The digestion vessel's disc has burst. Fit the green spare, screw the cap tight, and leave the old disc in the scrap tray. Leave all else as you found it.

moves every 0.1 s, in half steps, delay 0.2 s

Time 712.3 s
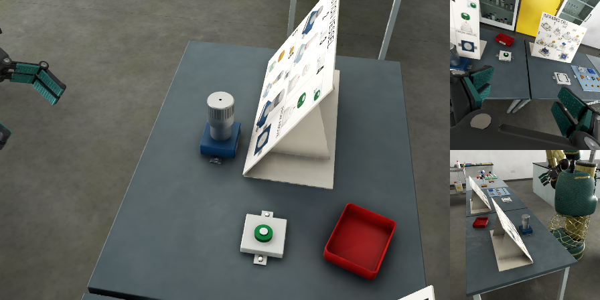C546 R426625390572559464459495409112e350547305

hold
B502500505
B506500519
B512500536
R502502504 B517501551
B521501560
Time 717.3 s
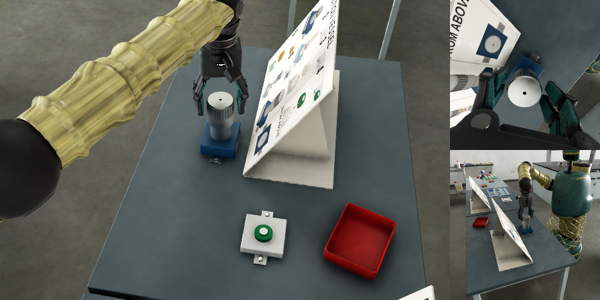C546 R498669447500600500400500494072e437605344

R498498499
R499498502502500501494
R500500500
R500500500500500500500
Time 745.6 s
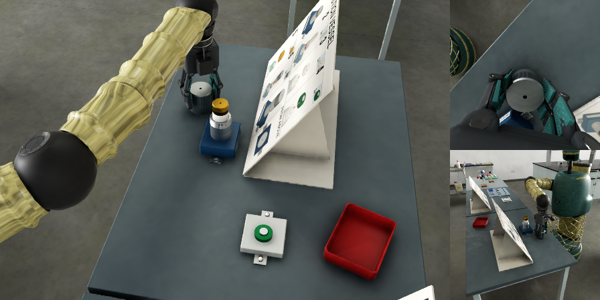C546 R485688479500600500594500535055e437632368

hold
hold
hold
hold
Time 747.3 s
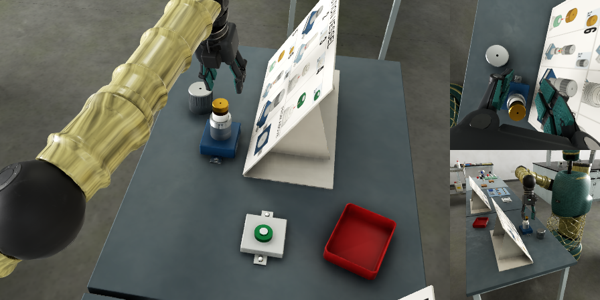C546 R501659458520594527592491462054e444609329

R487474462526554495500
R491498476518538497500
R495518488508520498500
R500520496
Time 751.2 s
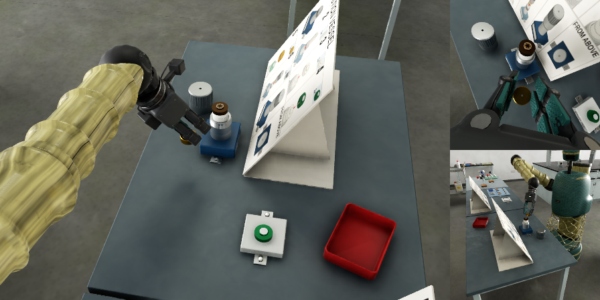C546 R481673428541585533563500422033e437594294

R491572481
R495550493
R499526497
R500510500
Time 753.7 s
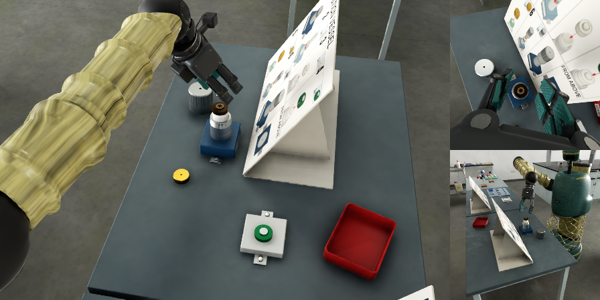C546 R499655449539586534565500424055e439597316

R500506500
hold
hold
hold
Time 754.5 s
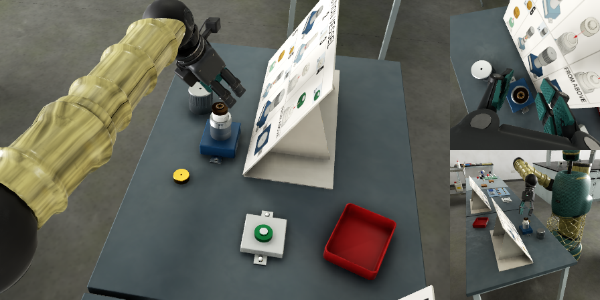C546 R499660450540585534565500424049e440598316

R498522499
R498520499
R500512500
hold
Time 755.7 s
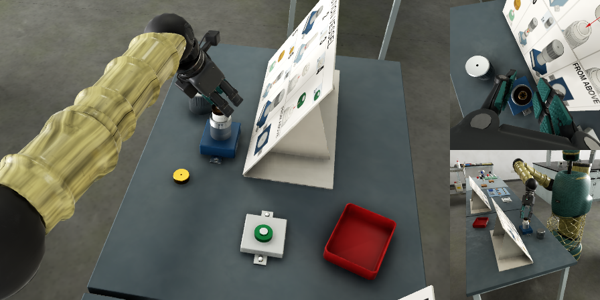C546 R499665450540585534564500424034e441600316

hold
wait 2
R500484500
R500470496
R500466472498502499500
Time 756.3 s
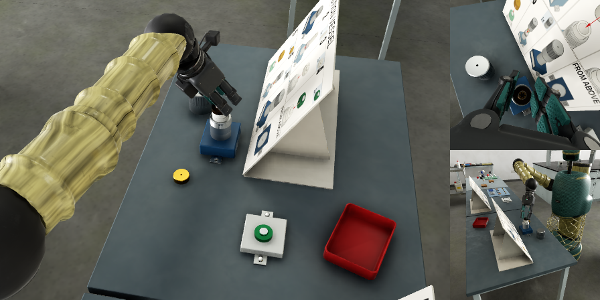C546 R499665450540585534564500424033e441600316

R501476447500504500500
R502488420500508500500
R504498403500510500500
R509504397500510500500
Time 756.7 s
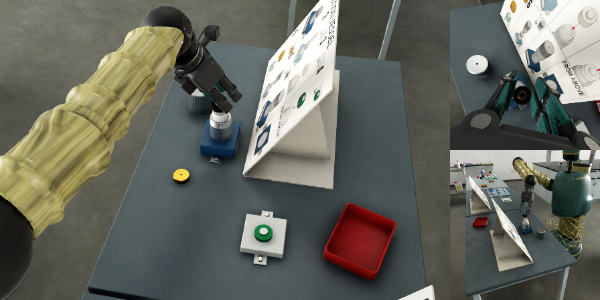C546 R499659442541585533563500422033e439596307

R520508398500510500500
R538510407499510502500
R554510416499510502500
R570512427498510499500
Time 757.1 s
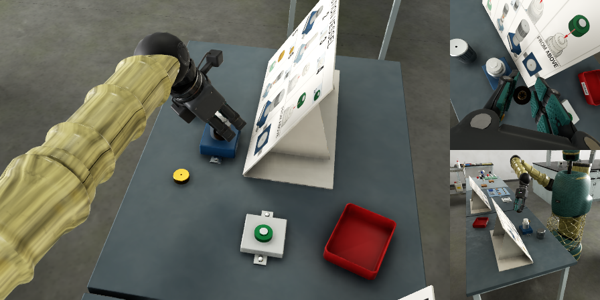C546 R502660420544584531557500418033e437595288

R583510437498510499500
R590508449500508500500
R593508455501508498500
R596508459501508498500
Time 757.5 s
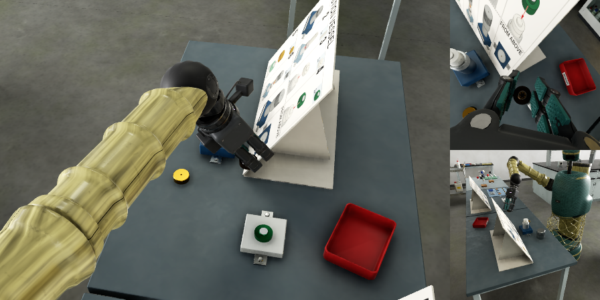C546 R518663404545585527551500414033e439600282

R597506464501508498500
R597506464499508497500
R596508463499510497500
R594510458501512498500
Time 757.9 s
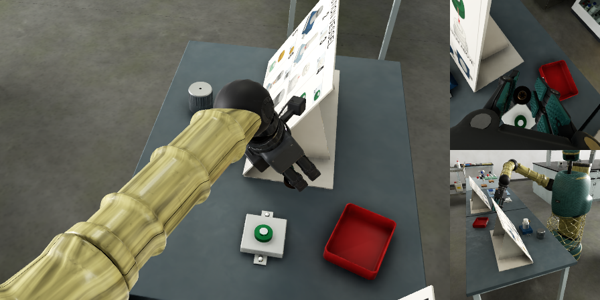C546 R539664395547585525546501411033e443607284

R591514456501514498500
R578522450499516497500
R560528452499518497500
R537534464499514497500
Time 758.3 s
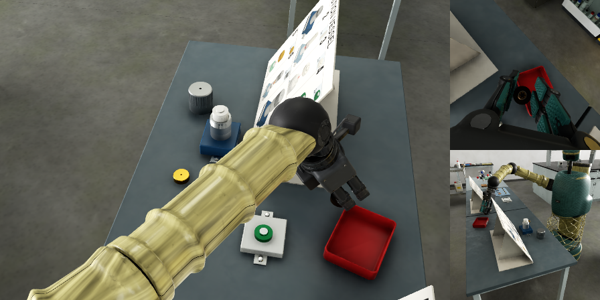C546 R559667385549585521538501407033e447614288

R518534481499508497500
R506522494
hold
hold
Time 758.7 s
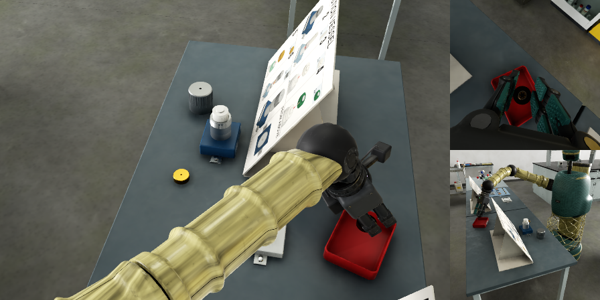C546 R566675378552584516530500405033e448617288

R499500502
hold
R496508502
R491518504
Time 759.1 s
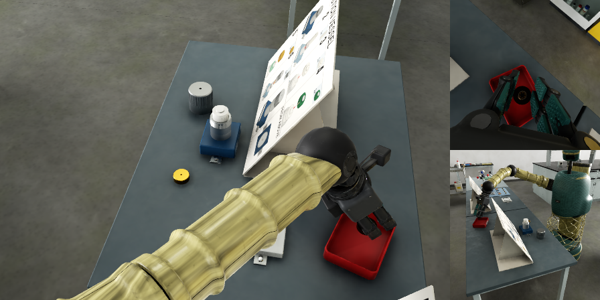C546 R566675378552584516530500405033e449617288

R491534504
R494544503
R495546504
R496538502
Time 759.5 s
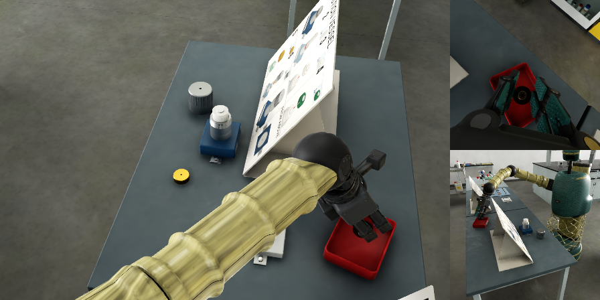C546 R565680379552584516530500405033e449619287

R498526499
R500518500
R499512502
R499504502
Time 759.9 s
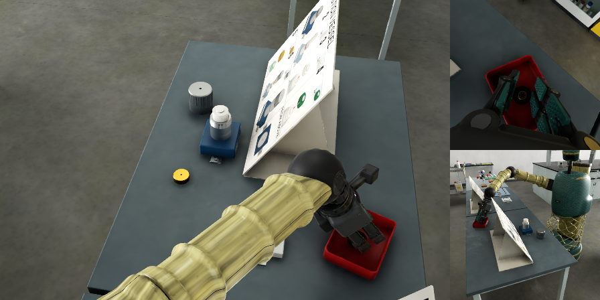C546 R565688379552584516530500405033e450621287

R499498502500502500515
R500498500
R500500500500500500500
hold
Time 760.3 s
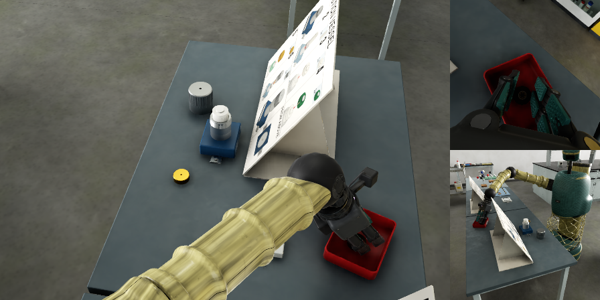C546 R565689379552584516529500404038e450621287

hold
hold
R499480502
R497460501
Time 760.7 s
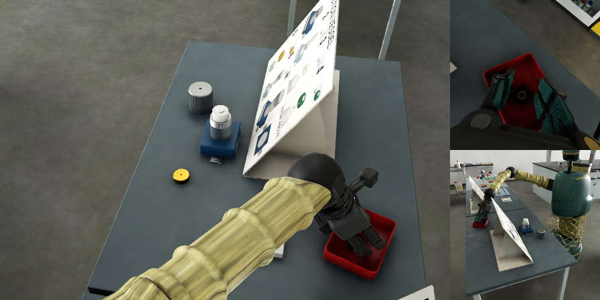C546 R565689379552584516530500404048e450621287

R493446500
R483444502500498500503
R454454503
R424468504499496502505
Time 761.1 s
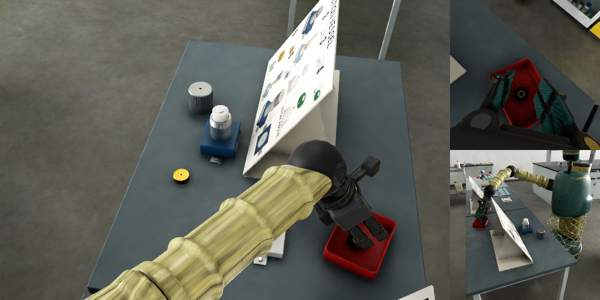C546 R563679379552584516530500405049e448617286

R406478506499494502500
R399488506499494502500
R396492507499494502500
R396492507501494503500
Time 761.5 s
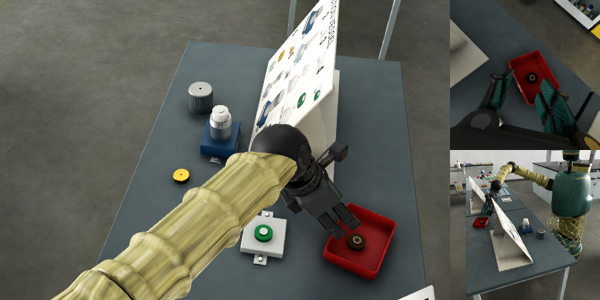C546 R544674381551584518533500406054e442608276

R404500506500496504500
R418512505498496503500
R449524505
R476528502501498503500
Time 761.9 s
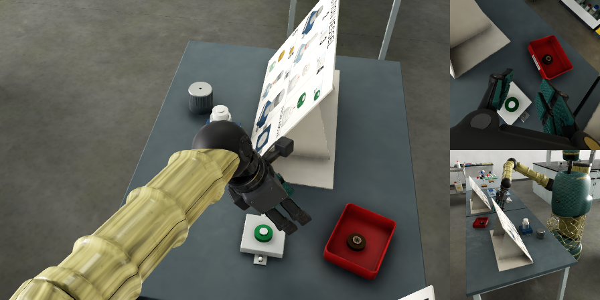C546 R524674382550585519537500407054e437602269

R493522500
R497510501
hold
hold
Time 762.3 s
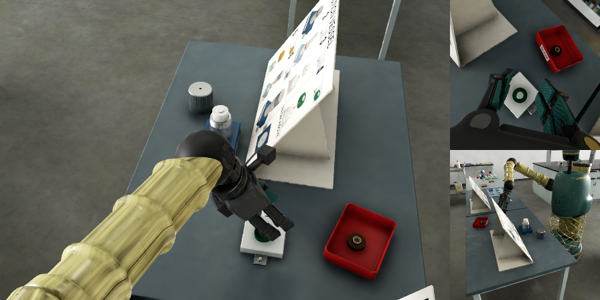C546 R521678382549585520537500407054e437603268

hold
R500512500500500500497
R499522502500500500496
R499526502
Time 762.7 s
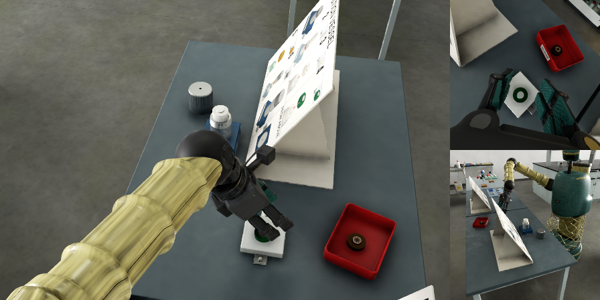C546 R521679383549585520537500407051e437603268

R499524502
R496522502
R499520502
R500512500
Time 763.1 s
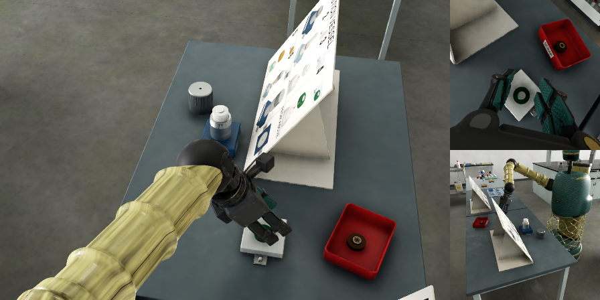C546 R521684383549585520537500407050e438604269

hold
hold
R499500502498500499493
hold
R499500502500500500500
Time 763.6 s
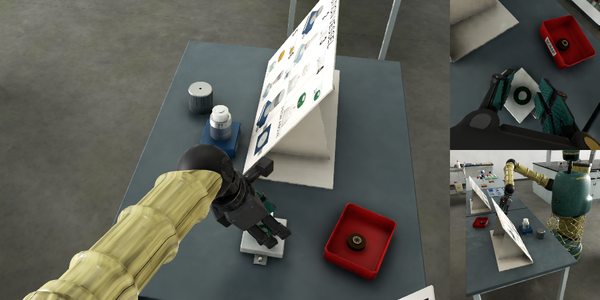C546 R521686383549585520537500407050e439605269

hold
hold
R500500500500500500480
hold
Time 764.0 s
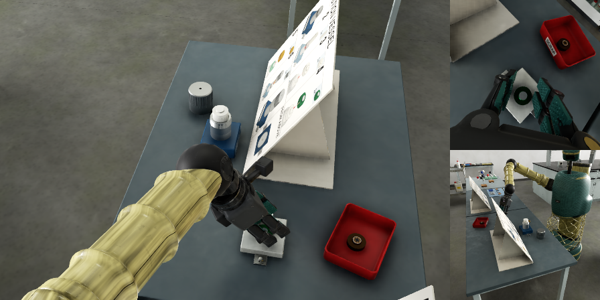C546 R521686383549585520537500407043e439605269

hold
hold
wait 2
R499484502
R497468505
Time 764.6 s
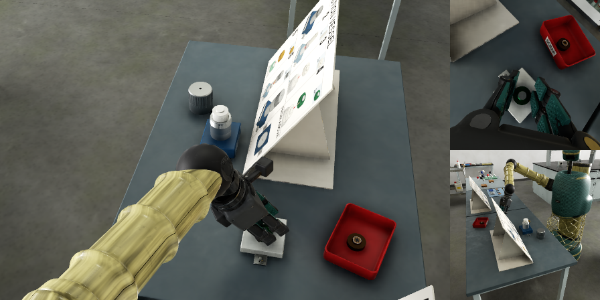C546 R521686383549585520537500407033e439605269

R490456524500496500500
R483454548500492500500e501488526
R476456572500490500500e505486542
R471460585500490500500e507486555
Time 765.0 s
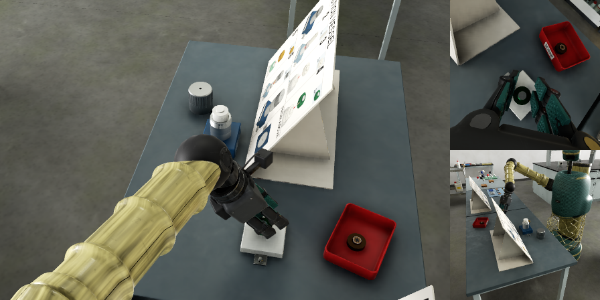C546 R519679386548585521539500408033e438602272

R469464593500488500500
R469468593500486500500
R469470593500486500500
R469470593501488498500
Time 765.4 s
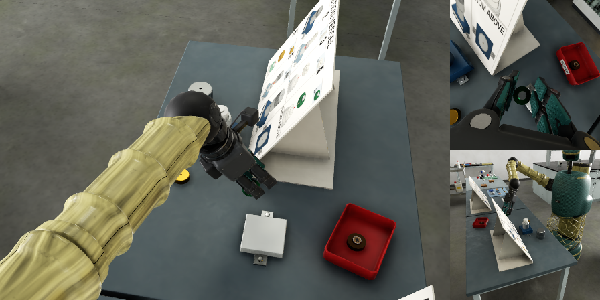C546 R514671405546585524547500412033e439599285

R469470593501488498500
R469470593500486500500
R469472593502486501500
R469474593503488499500
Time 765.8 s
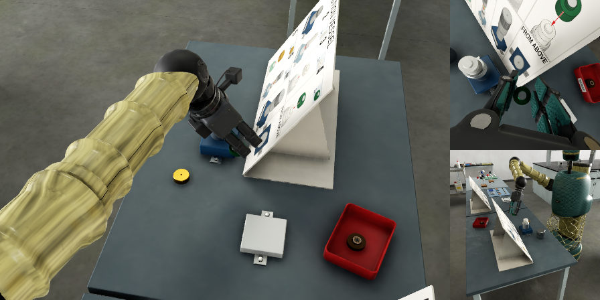C546 R507664425544585529555500417033e440598299

R470482587501488498500
R473492577500488500500
R484510551
R493520524
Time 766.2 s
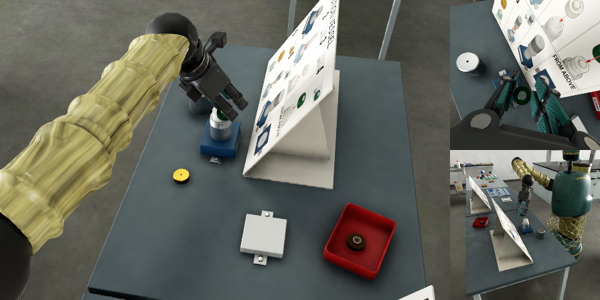C546 R501660445541585533563500422033e440598314

R496514507501498498500
hold
hold
hold
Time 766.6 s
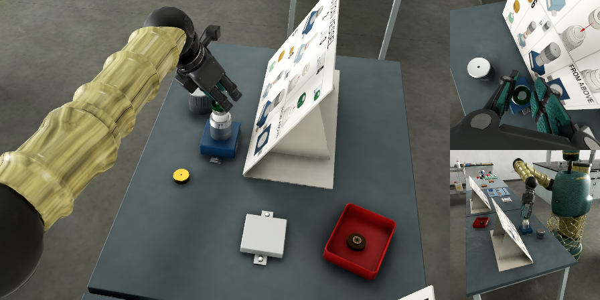C546 R499663450540585534565500424033e440599316

R500506500
R500510500
R500512500
R500510500
